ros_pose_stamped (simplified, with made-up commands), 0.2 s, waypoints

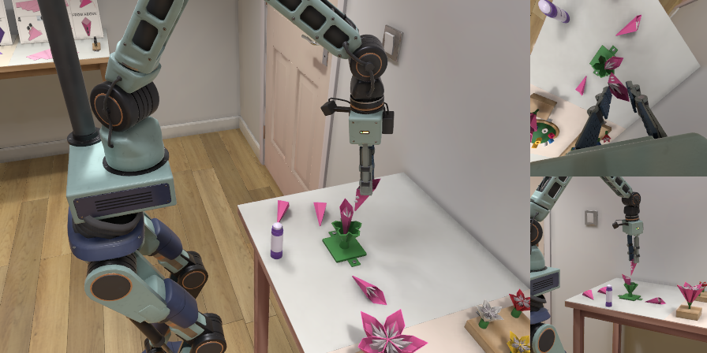R 502 -242 193, 16 -2 -99, 57 82 8, 35. Base. Camera 38 -887 725, 27 78 -57, 95 -32 1
pose: {position: {x: 0.5015, y: -0.2420, z: 0.1926}, orientation: {x: 0.300, y: 0.951, z: 0.017, w: 0.080}}
gripper: {position: 0.0349}
base: {forward: 0.0000, left: 0.0000, turn_left: 0.000}

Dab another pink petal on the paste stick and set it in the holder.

pose: {position: {x: 0.5123, y: -0.2414, z: 0.1806}, orientation: {x: 0.300, y: 0.951, z: -0.036, w: 0.067}}
gripper: {position: 0.0348}
base: {forward: 0.0004, left: 0.0003, turn_left: 0.001}
